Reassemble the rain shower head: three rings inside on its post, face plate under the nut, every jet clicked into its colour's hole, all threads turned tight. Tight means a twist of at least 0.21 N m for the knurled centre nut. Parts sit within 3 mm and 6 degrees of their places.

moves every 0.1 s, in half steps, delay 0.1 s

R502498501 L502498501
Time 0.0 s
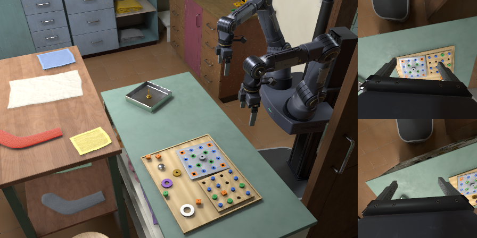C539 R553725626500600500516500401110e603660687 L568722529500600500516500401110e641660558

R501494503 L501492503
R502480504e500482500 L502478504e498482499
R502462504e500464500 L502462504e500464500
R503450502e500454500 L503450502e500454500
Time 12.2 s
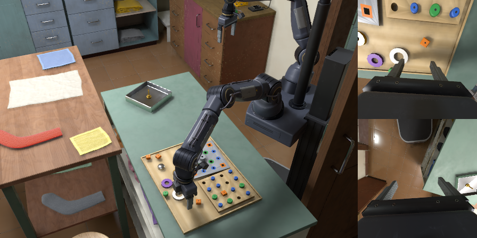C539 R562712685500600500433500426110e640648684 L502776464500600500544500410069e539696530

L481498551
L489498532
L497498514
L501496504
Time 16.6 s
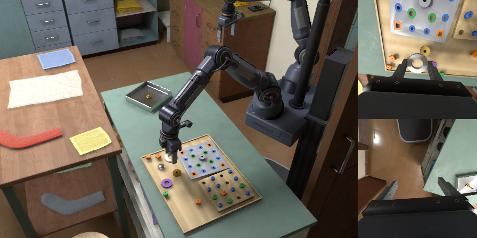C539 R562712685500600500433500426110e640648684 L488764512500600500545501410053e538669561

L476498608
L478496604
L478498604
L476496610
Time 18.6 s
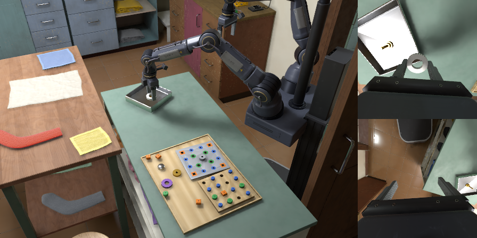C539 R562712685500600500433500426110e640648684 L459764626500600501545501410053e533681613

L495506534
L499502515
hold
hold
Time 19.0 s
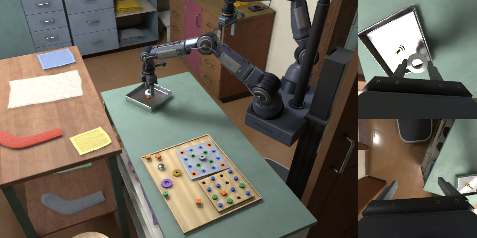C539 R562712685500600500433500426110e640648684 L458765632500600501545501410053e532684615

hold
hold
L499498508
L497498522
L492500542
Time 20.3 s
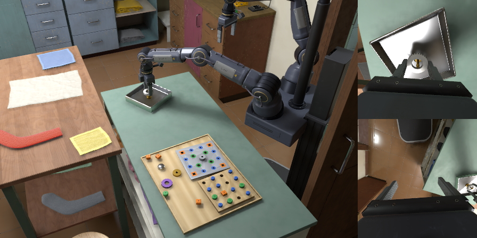C539 R562712685500600500433500426110e640648684 L454777648500600500545501410053e526702621

L503526499
L504518499
L504514501
L502512501
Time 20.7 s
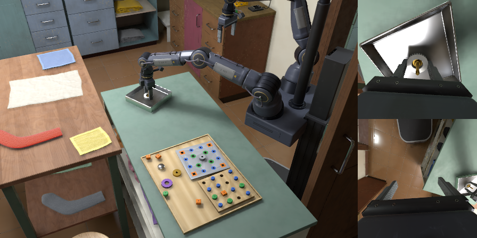C539 R562712685500600500433500426110e640648684 L454784648500600500545500410053e526706621

hold
hold
L500498500500500500514
hold
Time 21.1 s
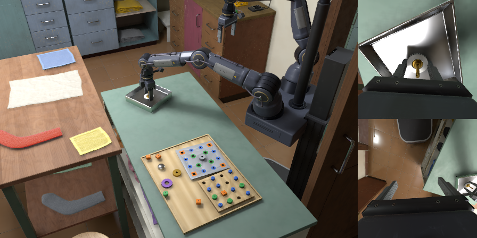C539 R562712685500600500433500426110e640648684 L454784648500600500545500410053e526706621

hold
hold
hold
hold
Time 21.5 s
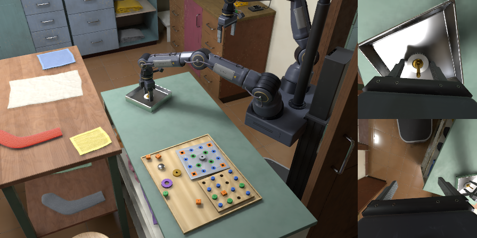C539 R561712685500600500433500426110e640648684 L453784648500600500544500410067e525707621

hold
hold
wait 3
L505498497
hold
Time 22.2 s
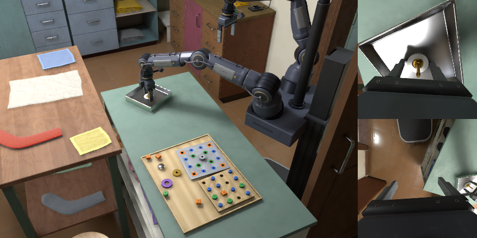C539 R562712685500600500433500426110e640648684 L454784648500600500545500410067e525707621

hold
hold
L503488499
L503478499
L503460499
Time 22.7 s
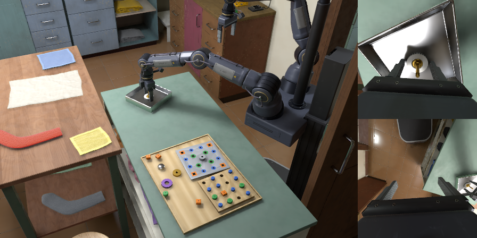C539 R562712685500600500433500426110e640648684 L454784648500600500545500410067e526706621

L504446501
L504434501
L505434497
L508452482
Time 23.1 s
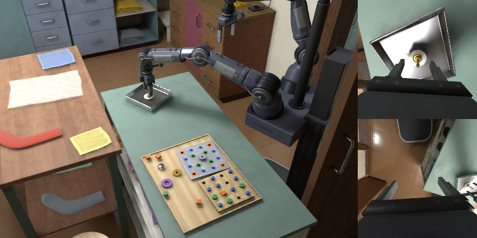C539 R562712685500600500433500426110e640648684 L454772648500600501545501410067e527700620

L510474463
L515486437
L520490416499500502493e518432477
L523494400e518434470
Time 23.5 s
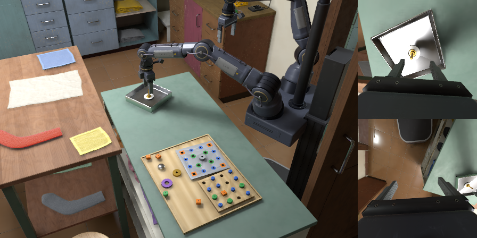C539 R562712685500600500433500426110e640648684 L455767639500600500545500410067e530688616

L524498392500500500500
L523498389
L524498392
L524498390
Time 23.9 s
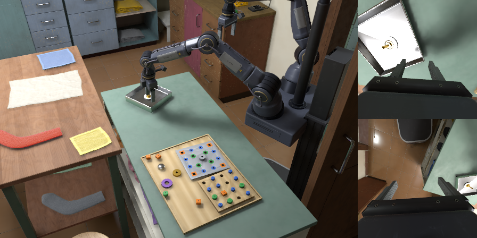C539 R562712685500600500433500426110e640648684 L459767619499600501544501410060e532679609

L524498392
L524498390
L524498390
L523496394
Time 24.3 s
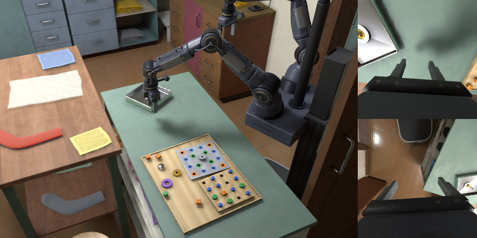C539 R562712685500600500433500426110e640648684 L464767594500600501545501410060e534671596

L523496394
L523498394
L523498394
L523498394
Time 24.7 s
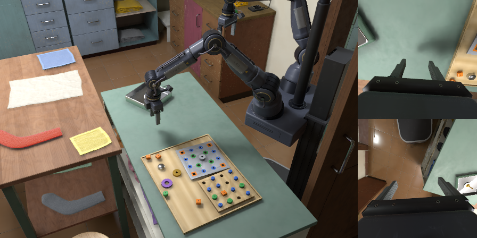C539 R562712685500600500433500426110e640648684 L469767571500600501545501410060e535668585

L524498390
L524498392
L524498392
L522498396e494514460
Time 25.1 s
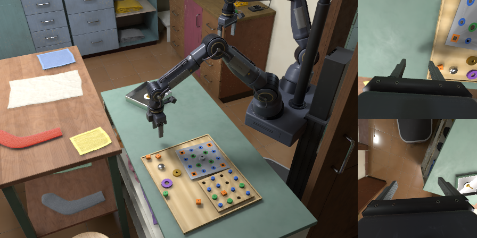C539 R562712685500600500433500426110e640648684 L473767551500600500545501410060e535668577

L523498394
L523498389
L523498394
L524498392
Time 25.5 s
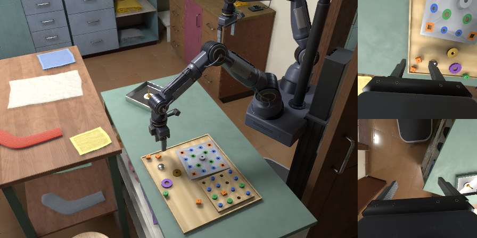C539 R562712685500600500433500426110e640648684 L477767526500600500544500410060e534673565

L524500392
L523502394
L522508396
L519524412
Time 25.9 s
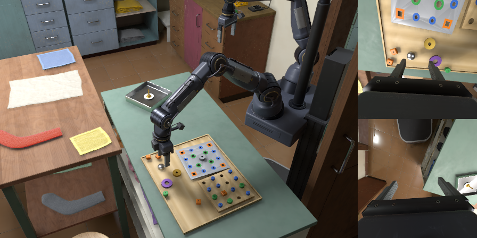C539 R562712685500600500433500426110e640648684 L482767503500600500544500410060e533680553

L516536427
L510538457
L505528485
L503514499
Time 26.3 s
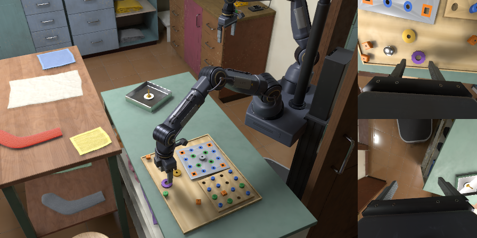C539 R562712685500600500433500426110e640648684 L484774491500600501545501410060e532687546

hold
hold
hold
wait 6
L502506501
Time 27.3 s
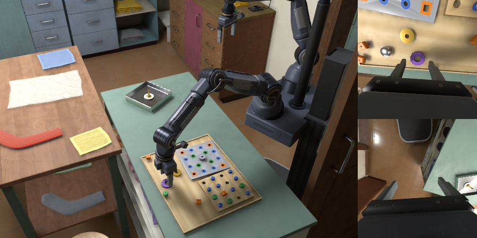C539 R562712685500600500433500426110e640648684 L484776490500600500545500410060e532688546

L504516501
L504528499
L505532497
L504528499
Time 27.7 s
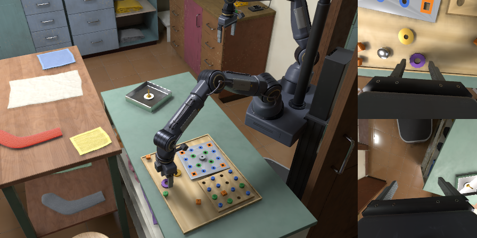C539 R562712685500600500433500426110e640648684 L484780490500600500545500410060e531690545

L504518501
L502508501
hold
hold
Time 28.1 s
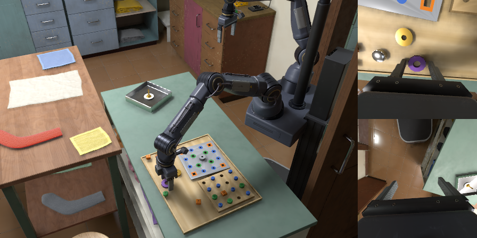C539 R562712685500600500433500426110e640648684 L484784490500600500545500410060e530692545

L502498501500500500460
L502498501500500500460
L502498501500500500460
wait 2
L504496501499500502460
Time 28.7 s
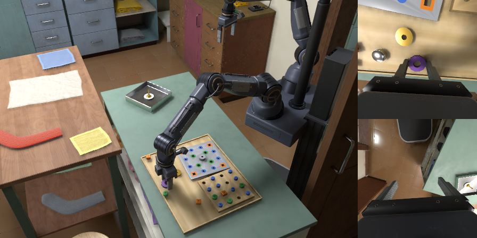C539 R562712685500600500433500426110e640648684 L484784490500600500545500410044e530692545

L504496501499500502490
L502498501500500500490
L503498499500500500490
hold
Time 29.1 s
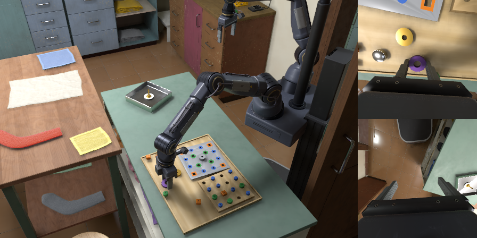C539 R562712685500600500433500426110e640648684 L484784490500600500545500410044e530692545

hold
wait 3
L502492501
L502484501
L502472501
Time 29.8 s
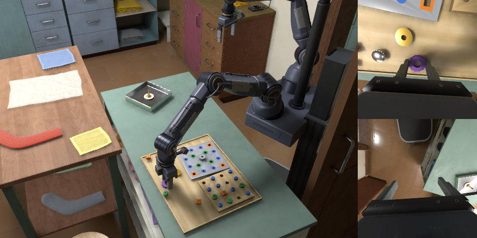C539 R562712685500600500433500426110e640648684 L485784490500600500545500410044e531692545

L501462503
L501442509
L499430523
L494430549
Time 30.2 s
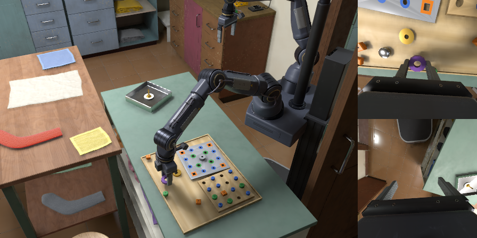C539 R562712685500600500433500426110e640648684 L484774491499600500545500411044e533685548

L489446576
L485468594e503456560
L484486604
L483494606
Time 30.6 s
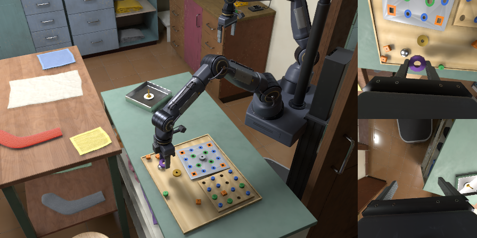C539 R562712685500600500433500426110e640648684 L482765505499600500545500410044e534677556

L482496610
L483498608
L481498607
L482496610
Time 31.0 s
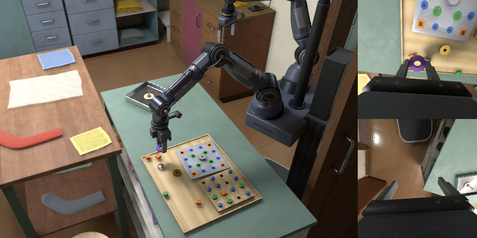C539 R562712685500600500433500426110e640648684 L477765530499600500545500411044e536669570

L483496608
L481498606
L482498610
L483498608
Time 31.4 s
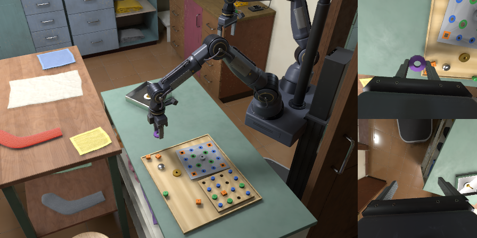C539 R562712685500600500433500426110e640648684 L473764550499600500545500411044e536667577

L483498608
L481498607
L480498609
L481496607
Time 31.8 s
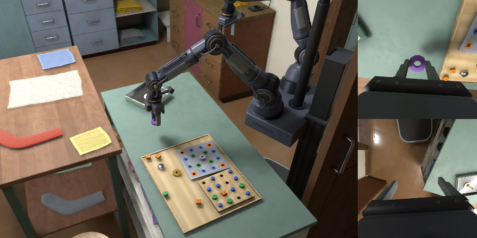C539 R562712685500600500433500426110e640648684 L469765573499600500545500411044e536667587

L483496608
L483498608e491522558
L483498608
L483498608
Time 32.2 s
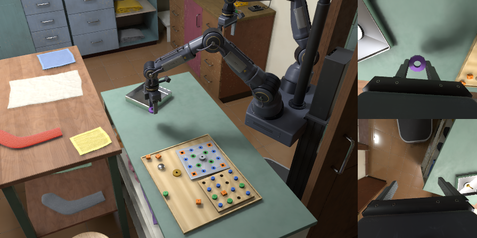C539 R562712685500600500433500426110e640648684 L464764598500600500545500411044e534672601

L481498607
L481498607
L483498606
L486500597
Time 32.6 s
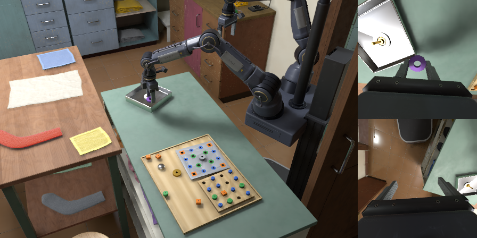C539 R562712685500600500433500426110e640648684 L459764621500600500545500411044e532680611

L488502585
L491504558
L495504534
L499502515
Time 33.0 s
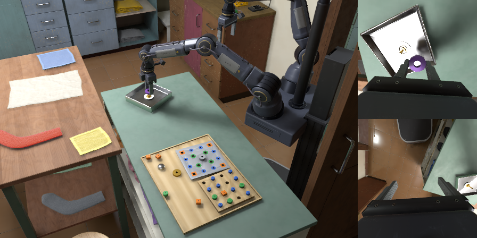C539 R562712685500600500433500426110e640648684 L456765636499600500545500411044e530688617

hold
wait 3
L503498499
hold
L501498498
